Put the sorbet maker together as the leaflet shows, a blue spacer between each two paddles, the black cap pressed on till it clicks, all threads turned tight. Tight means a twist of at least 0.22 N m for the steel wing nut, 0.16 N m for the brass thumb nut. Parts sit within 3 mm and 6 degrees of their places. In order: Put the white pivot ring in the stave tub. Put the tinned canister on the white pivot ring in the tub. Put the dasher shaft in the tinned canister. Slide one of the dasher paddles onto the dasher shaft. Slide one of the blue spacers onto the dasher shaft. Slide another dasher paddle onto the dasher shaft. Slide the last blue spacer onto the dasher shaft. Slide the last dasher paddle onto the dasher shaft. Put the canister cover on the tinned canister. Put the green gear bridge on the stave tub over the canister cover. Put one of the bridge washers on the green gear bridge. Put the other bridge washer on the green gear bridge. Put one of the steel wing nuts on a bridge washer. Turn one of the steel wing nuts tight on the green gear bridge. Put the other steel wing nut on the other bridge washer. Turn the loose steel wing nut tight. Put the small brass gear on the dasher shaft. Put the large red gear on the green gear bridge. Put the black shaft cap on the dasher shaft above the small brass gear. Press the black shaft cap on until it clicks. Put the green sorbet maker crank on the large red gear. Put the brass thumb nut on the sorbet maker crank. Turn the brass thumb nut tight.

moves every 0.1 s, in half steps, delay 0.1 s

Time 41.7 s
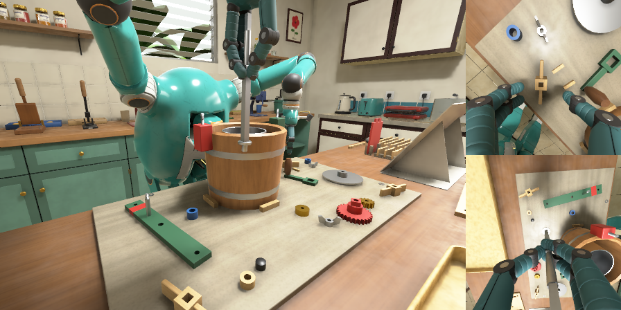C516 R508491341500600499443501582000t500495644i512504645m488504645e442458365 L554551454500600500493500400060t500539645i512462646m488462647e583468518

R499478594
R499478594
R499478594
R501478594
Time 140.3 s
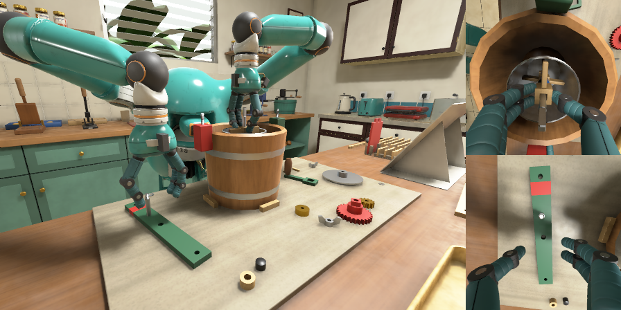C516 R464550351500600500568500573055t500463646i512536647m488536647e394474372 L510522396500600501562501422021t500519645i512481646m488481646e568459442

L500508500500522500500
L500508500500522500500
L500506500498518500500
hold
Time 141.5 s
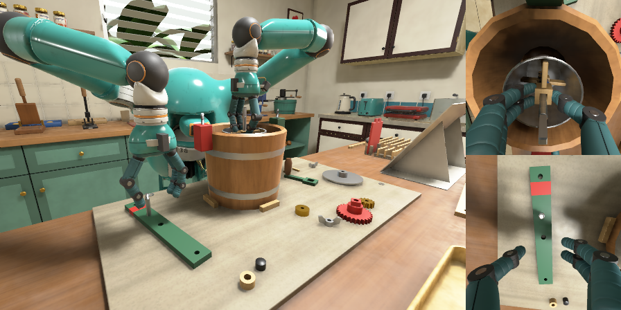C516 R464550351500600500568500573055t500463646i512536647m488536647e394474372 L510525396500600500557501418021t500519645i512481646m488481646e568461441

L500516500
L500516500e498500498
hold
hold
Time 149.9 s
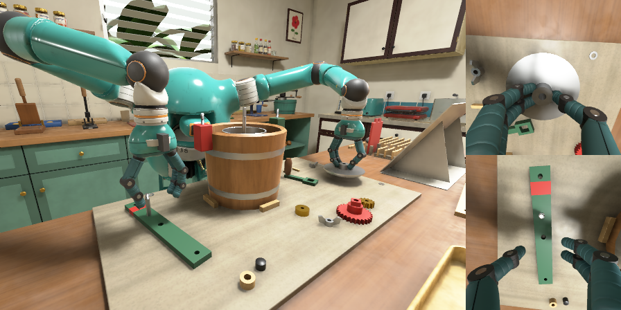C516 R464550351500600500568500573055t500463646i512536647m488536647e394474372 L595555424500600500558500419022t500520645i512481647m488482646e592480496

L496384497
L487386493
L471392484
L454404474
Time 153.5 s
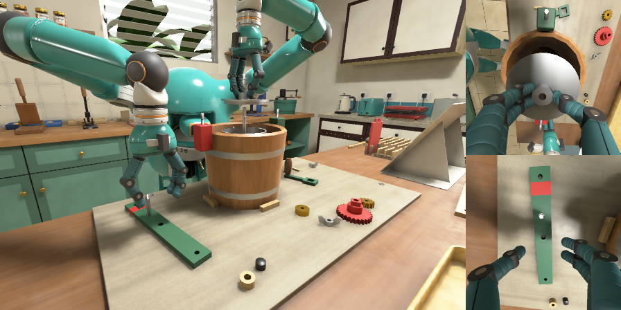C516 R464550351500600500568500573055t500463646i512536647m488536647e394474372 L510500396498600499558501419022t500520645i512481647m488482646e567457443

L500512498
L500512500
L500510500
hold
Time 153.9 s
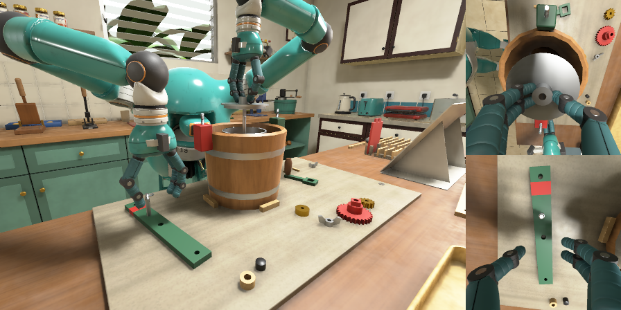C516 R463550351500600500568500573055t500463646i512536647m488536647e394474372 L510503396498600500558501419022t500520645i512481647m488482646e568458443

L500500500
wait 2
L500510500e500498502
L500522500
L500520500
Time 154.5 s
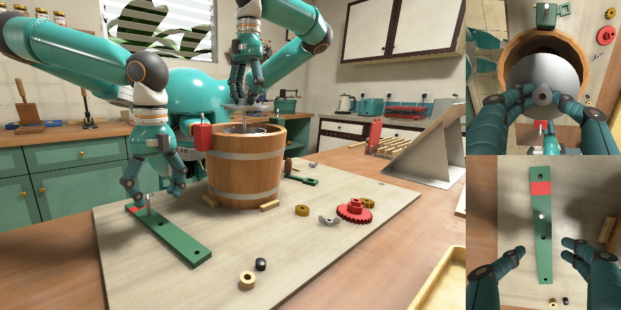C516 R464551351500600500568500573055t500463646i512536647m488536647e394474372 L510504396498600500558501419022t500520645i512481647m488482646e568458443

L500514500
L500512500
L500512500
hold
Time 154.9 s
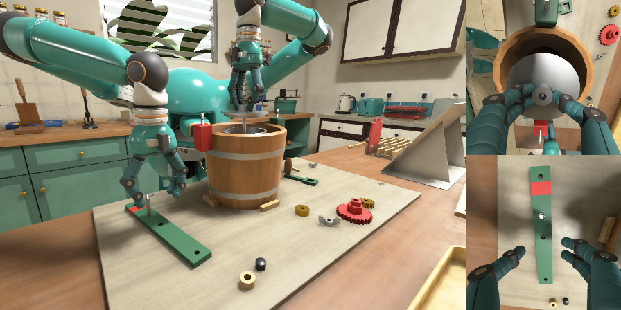C516 R464550351500600500568500573055t500463646i512536647m488536647e394474372 L510508396498600500558501419022t500520645i512481647m488482646e569459443

L500502500
hold
hold
L500512502
L500526500
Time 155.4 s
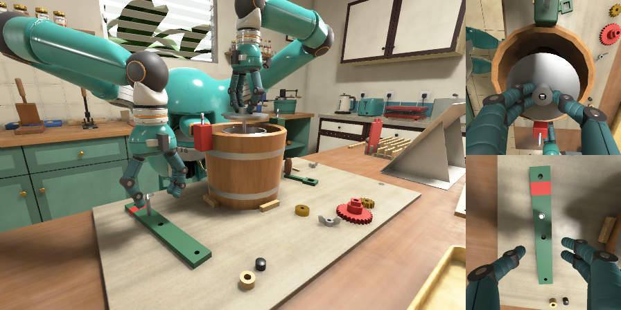C516 R464550351500600500568500573055t500463646i512536647m488536647e394474372 L510509396498600500558501419022t500520645i512481647m488482646e569460443

L500532500
L500530500
L500522500
L500514500
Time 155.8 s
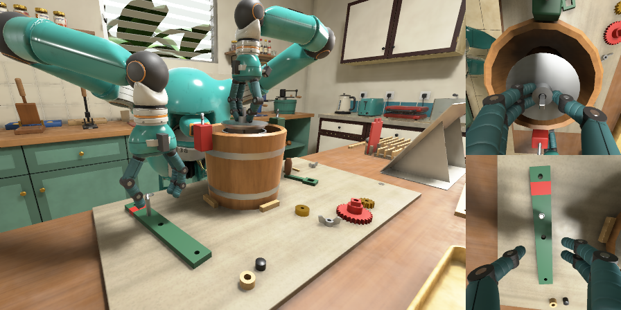C516 R464551351500600500568500573055t500463646i512536647m488536647e394474372 L510516396498600500558501419022t500520645i512481647m488482646e570462442

L500512500
L500512500
L500508500
L500508500
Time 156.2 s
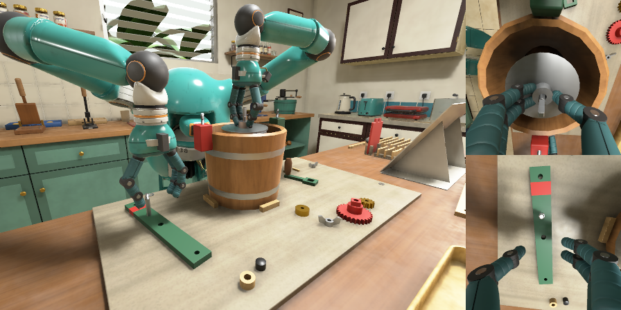C516 R463550351500600500568500573055t500463646i512536647m488536647e394474372 L510518396498600500558501419022t500521645i512481646m488482646e570463442

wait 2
L502498500
L500492500
L498492498
L497496495
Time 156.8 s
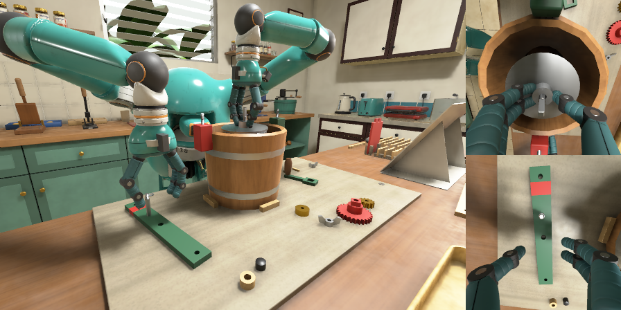C516 R464551351500600500568500573055t500463646i512536647m488536647e394474372 L510518396498600500558502419022t500521645i512481646m488482646e570463441

L499500496
L498506498
L500508500
L500508502
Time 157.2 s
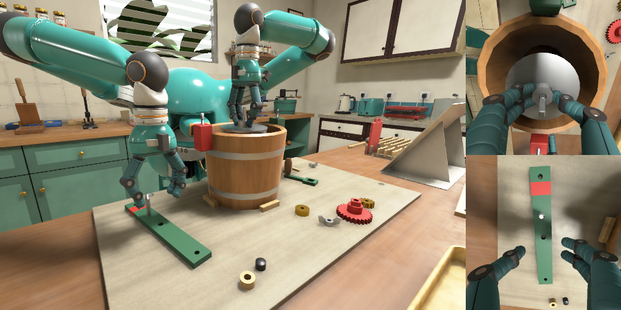C516 R464550351500600500568500573055t500463646i512536647m488536647e394474372 L509518395498600500558501419022t500521645i512481646m488482646e570463441

hold
L500502500
hold
hold
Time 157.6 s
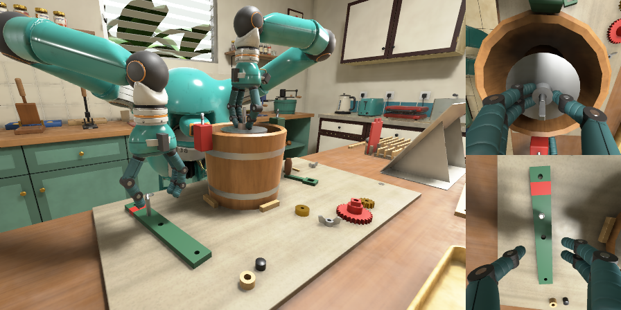C516 R463550351500600500568500573055t500463646i512536647m488536647e394474372 L509520396498600500558501419022t500521645i512481646m488482646e570464441

L500502500
L500504500
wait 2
R500528498 Lt500493498i500506498m500506498
R500554498 Lt500501500i500501500m500501500
R500562498 L500502498t500502500i500499500m500499500
R500556498 L502500500t500502500i500497500m500497500
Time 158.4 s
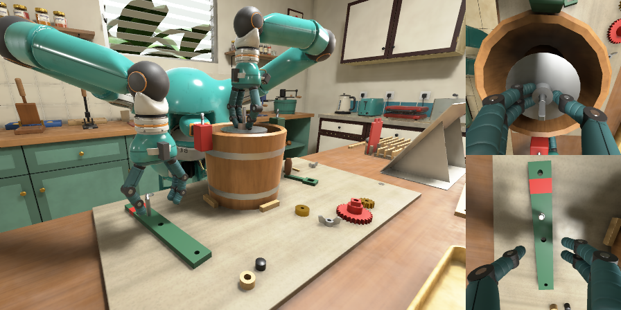C516 R464556351500600500568500573055t500463646i512536647m488536647e395477371 L509520396498600500558501419023t500521645i512480646m488482646e570464441

R500548500 L502498500t500503500i500496500m500496500
R500536500 L500492500t500508500i500492500m500490500
R500518500 L500470500t500508500i500492500m500490500
L500448500e490474508
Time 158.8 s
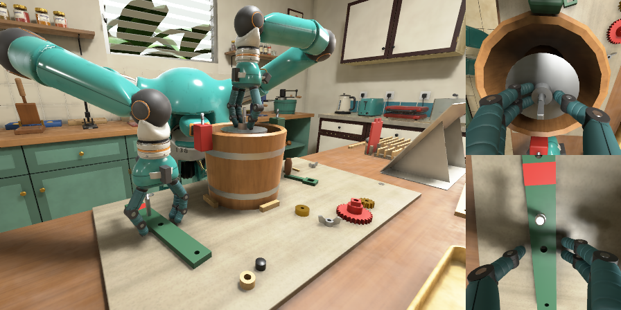C516 R464567350500600500568500573055t500463646i512536647m488536647e396482370 L510519396498600500558501419033t500526645i512476647m488477646e570464441

L500434500
L500434500
L500458500
hold
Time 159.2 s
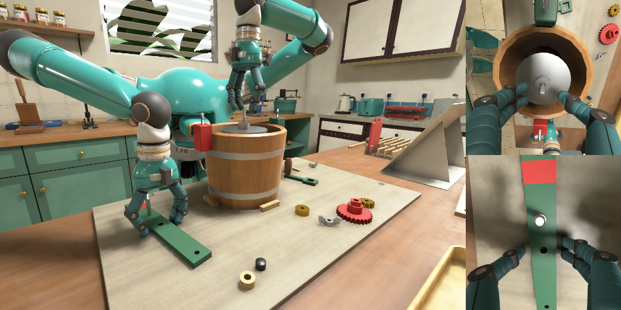C516 R464567350500600500568500573055t500463646i512536647m488536647e396482370 L510506396497600500558501419045t500531645i512470647m488470647e568458443

hold
Rm500501500 L500500498
Rt500504500i500496500m500496500
Rt500505500i500495500m500495500
R500498500t500505500i500495500
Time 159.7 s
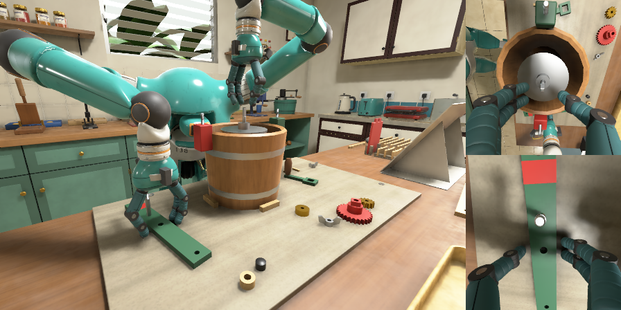C516 R464567350500600500568500573053t500465646i512534647m488535646e396482370 L510504396498600500558501419045t500531645i512470647m488469647e567458443

Rt500505500i500495500m500495500
R498500500500500500500t500505500i500495500m500495500
R500500500t500506500i500495500m500495500
Rt500506500i500495500m500495500
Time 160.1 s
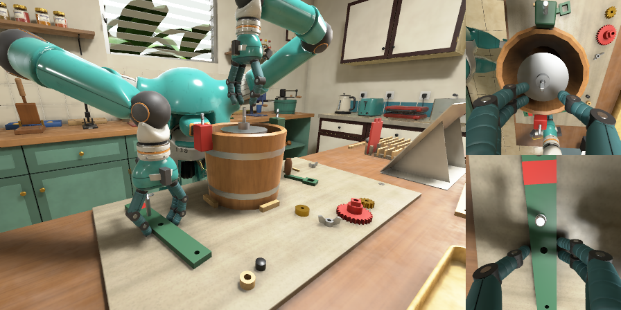C516 R463567350500600500568500573041t500471646i512529647m488530647e396482370 L510504396498600500558501419045t500531645i512470647m488469647e567458443

Rt500506500i500495500m500495500
Rt500500499i500500499m500499500
Rt500510497i500493498m500494498
Rt500519493i500486496m500487496
Rt500526490i500481494m500482494
Rt500524490
Rm500482495
Ri500481495
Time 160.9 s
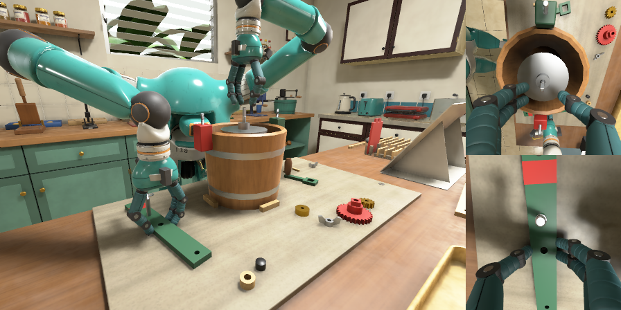C516 R463567350500600500568500573034t500475645i512526646m488526646e396482370 L510504396498600500558501419045t500531645i512470647m488469647e567458443

hold
R502498500
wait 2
R500484500 L529500508500516500500
R500466500500498500500 L562498517500534500500
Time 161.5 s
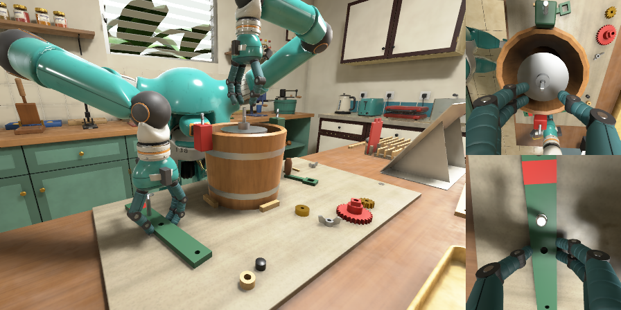C516 R464567350500600500568500573034t500475645i512526647m488526646e396482370 L510504396498600500557501418045t500531645i512470647m488469647e567458443

R502442500500494500500 L593498523498548500500
R502420502500488500500 L611498528498558498500
R500406500500484500500e491454514 L620498530498564498500e552526576
R500402500500484500500e495454515 L618498530498564498500e544522576
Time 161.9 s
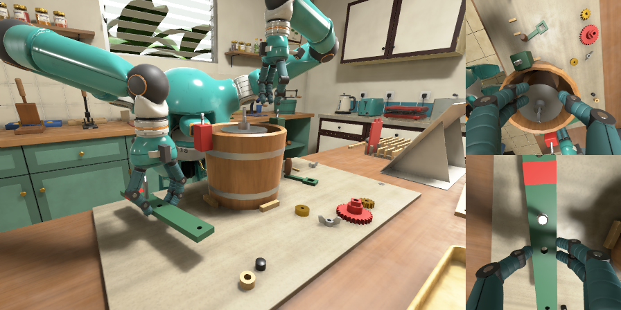C516 R464553351500600500563500577034t500475645i512527647m488527646e394478371 L531504401498600500522501402045t500531645i512470647m488469647e578463453

R500402500500484500500e495460513 L618498530499564496500e536524573
R500402500500484500500e497462514 L618498530499564496500e530524571
R502404500500482500500e501464515 L618498530498564498500e523522566
R504404501500482500500e505466513 L614496529498562498500e517518558
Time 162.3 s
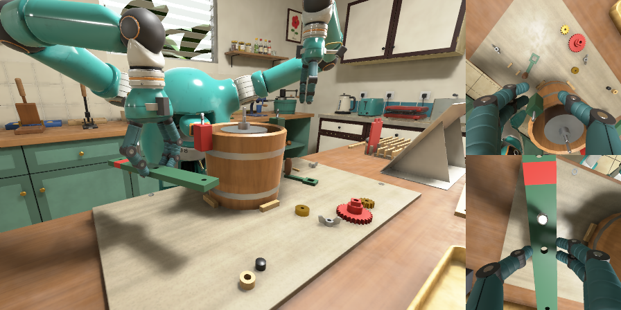C516 R464532350500600500554500584034t500475645i512527647m488527646e393468375 L557503408499600500475500403045t500532645i512470647m488469647e586469470

R509404504502480500500e514468513 L599498524501554496500
R516406511502476500500e522468513 L574498519501542496500
R532416523500470502500e534468513 L539500510500524498500
R547426532500464502500e546470513 L512500502
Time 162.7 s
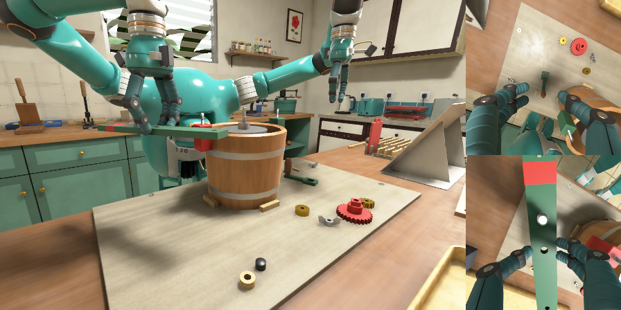C516 R466512352500600500538499592034t500475645i512527647m488527646e395461378 L576503413499600500443500418045t500531645i512470647m488469646e589472480

R561446541500460500500e557476511 L502500500
R570464549500458500500
R575480552500458500500
R577488554500460500500t500522492i500480493m500481494
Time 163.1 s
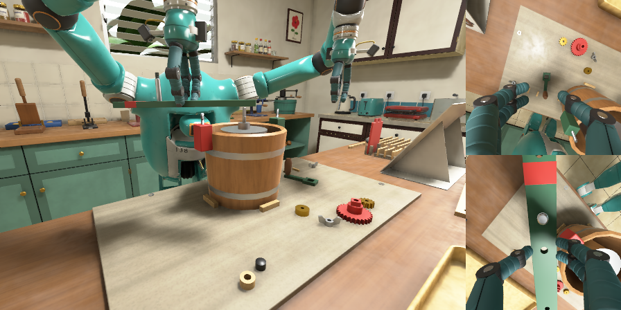C516 R480502362500600500509500600034t500475645i512527647m488527646e407456380 L576503413500600500442500419045t500532645i512470647m488469646e589472481

R579494555500460500500
R579494555500460500500
R579494555500460498500
R577494554500460498500
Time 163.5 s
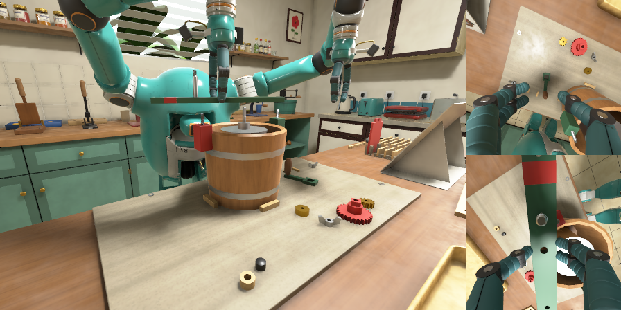C516 R497501374499600500479500598034t500475645i512526647m488526646e423456383 L576503413500600500442500419045t500532645i512470647m488469646e589472480

R577494554500460500500
R577494552500462500500
R570494549500466498500
R553496539500472500500
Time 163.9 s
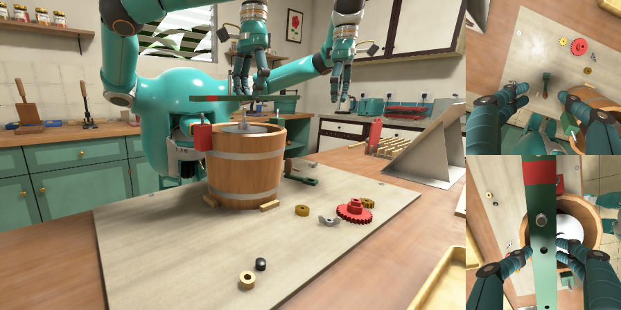C516 R514500385500600500451500587034t500475645i512526646m488526646e439457389 L576503413500600500442500419045t500532645i512470647m488469647e589472480

R530496522500484500500
hold
hold
hold
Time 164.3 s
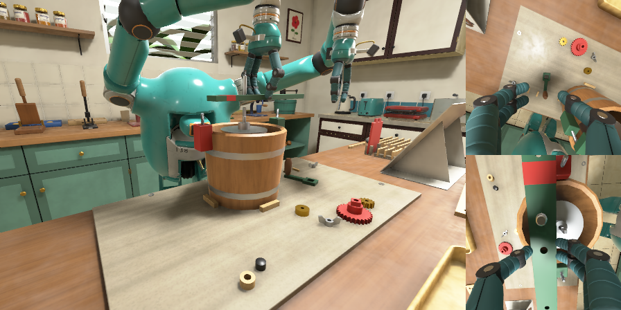C516 R520500389499600500443500582034t500475645i512526647m488526646e447458394 L576503413500600500442500419045t500532645i512470647m488469646e589472480

R500498500
hold
hold
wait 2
R482502511498498500500
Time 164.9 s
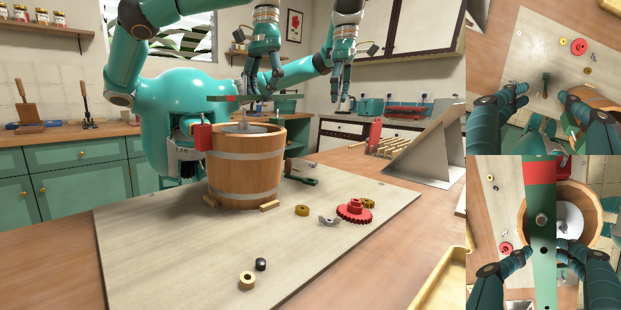C516 R520500389500600500443500582034t500475645i512526646m488526646e447458394 L576503413500600500442500419045t500532645i512470647m488469646e589472481

R465508523498498502500e462484484
R458510526
R460508525497498504500
R472504519
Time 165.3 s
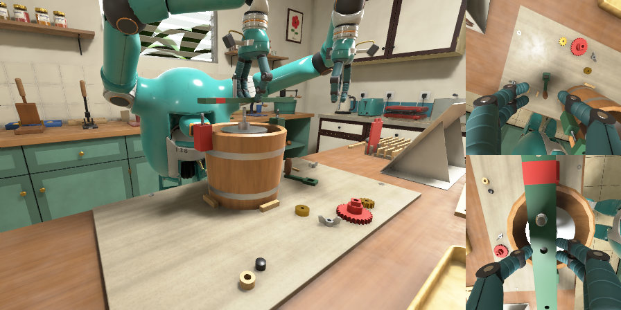C516 R513502394499600499442501581034t500475645i512526646m488526646e441456391 L576503413500600500442500419045t500532645i512470647m488469647e589472480

R485502511
R493504505
R498508502
R500510500
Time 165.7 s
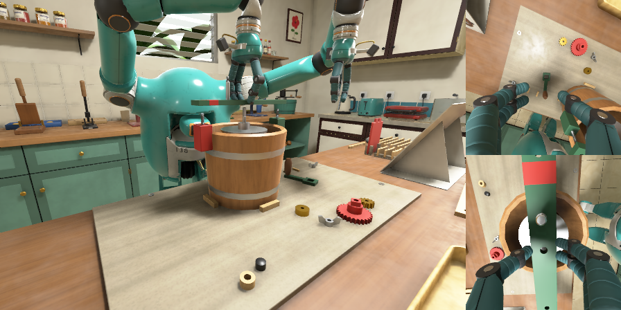C516 R510503396498600498442501581034t500475645i512526646m488526646e437455389 L576503413500600500442500419045t500532645i512470647m488469646e589472480

R500510500
R500508500
R500508500
hold
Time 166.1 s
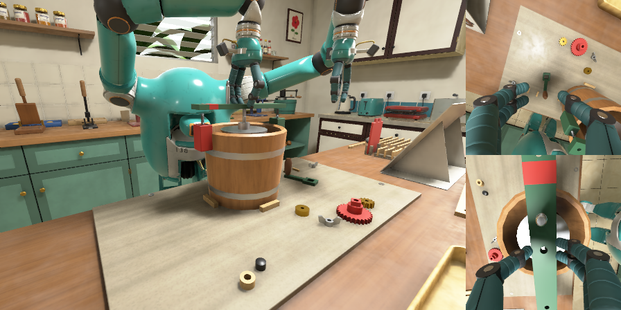C516 R510506396498600498441501581034t500475645i512526646m488526646e437456389 L576503413500600500442500419045t500532645i512470647m488469646e589472480

hold
hold
R502502502
R504506503
R502510502
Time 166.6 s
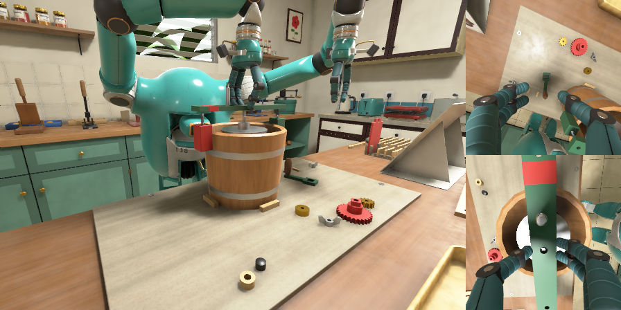C516 R510507396498600498441501581034t500475645i512526646m488526646e437457388 L576503413500600500442500419045t500532645i512470647m488469646e589472480

R500508500
R498504500
hold
hold
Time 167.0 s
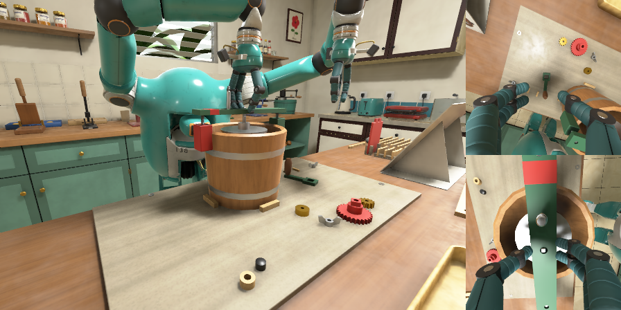C516 R510509396498600498442501581034t500475645i512526646m488526646e437457388 L576503413500600500442500419045t500532645i512470647m488469647e589472480

hold
R500500500498500502500
R500502500497500505500
R502504502496500507500
R502504502494500507500
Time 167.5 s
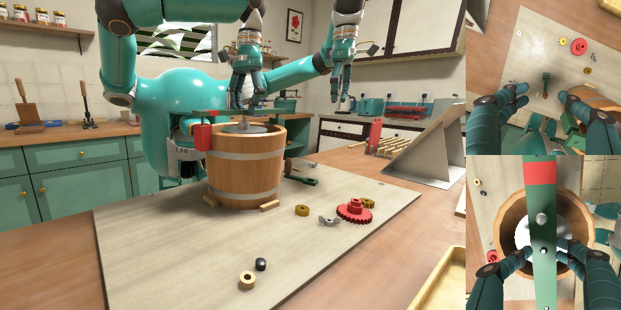C516 R510509396496600497442501581034t500475645i512526646m488526646e438457388 L576503413500600500442500419045t500532645i512470647m488469647e589472480

R500506500
R500506500
R498506500
R500504500
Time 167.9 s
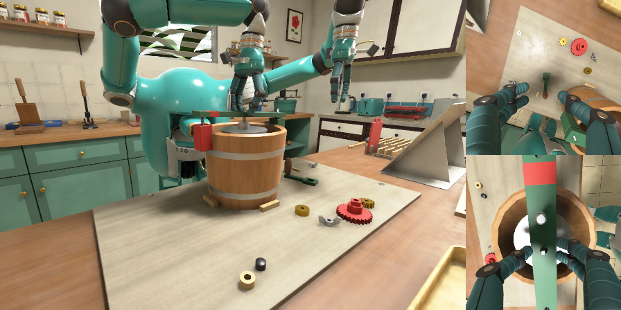C516 R510511396493600494442501581034t500475645i512526646m488526646e440458389 L576503413500600500442500419045t500532645i512470647m488469647e589472480

R500502500
hold
hold
hold
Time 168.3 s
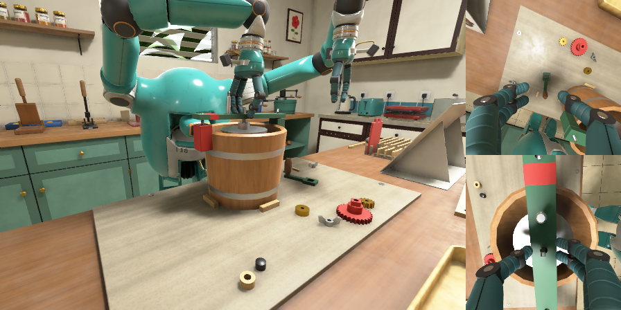C516 R510512396493600494442501581034t500475645i512526646m488526646e440458389 L576503413500600500442500419045t500532645i512470647m488469646e589472480

hold
hold
R498498500
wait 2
R498506500503500495500
R496514499508500491500
R498510500506500493500
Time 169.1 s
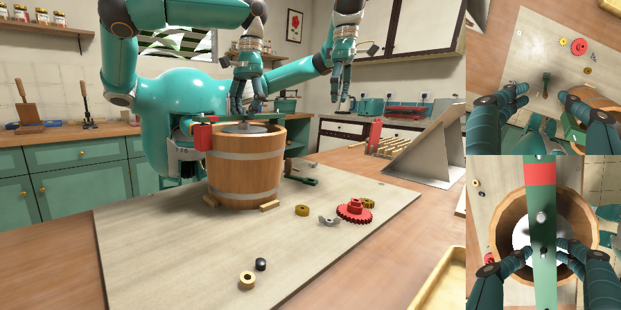C516 R510513396496600496442501581034t500475645i512526647m488526646e439458388 L576503413500600500442500419045t500532645i512470647m488469646e589472480

hold
R500502500
hold
Li500499500
Lt500506502i500493502m500494502
Lt500518504i500480504m500480504
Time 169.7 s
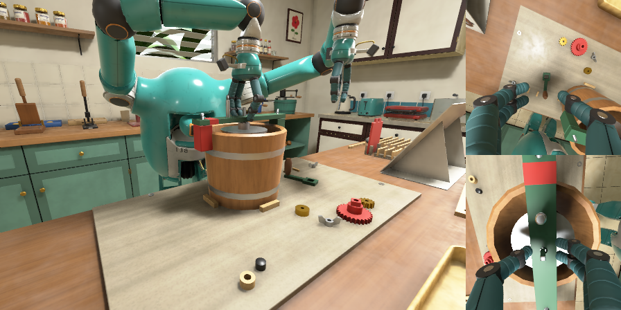C516 R510514396498600498442501581034t500475645i512526646m488526646e437459387 L576503413500600500442500419045t500532645i512470647m488469646e589472480

Lt500534502i500471502m500471502
Lt500536498i500465498m500464498
Lt500524497i500475496
Lt500512497i500485497
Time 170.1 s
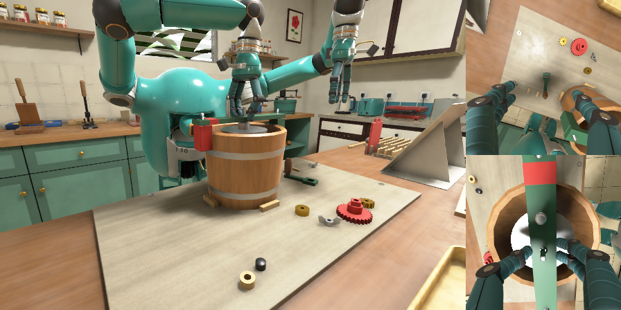C516 R510514396498600498442501581034t500475645i512526646m488526646e437459387 L576503413500600500442500419105t500562649i512441650m488441650e589472480

Lt500506498
hold
R500504500t500517495i500485496m500486496 L502504500500502500500t500496500i500504500m500503500
Rt500506499i500495499m500495499 L516520499500516500500t500487500i500512500m500511500
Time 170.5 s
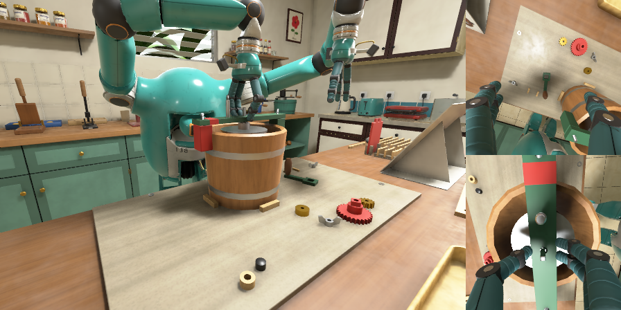C516 R510514396498600498442501581034t500475645i512526646m488526646e437459387 L576503413500600500442500419126t500575646i512426647m488427647e589472480

R500502500t500499500i500501500m500501500 L535540499500534500500
R500500500t500498500i500502500m500502500 L553560500500552500500t500490499i500510499m500510499
Rt500497500i500503500m500503500 L565576501498564498500t500493499i500510499m500509499
R500498500t500497500i500504500m500504500 L571584502498570498500t500495500i500511500m500510500
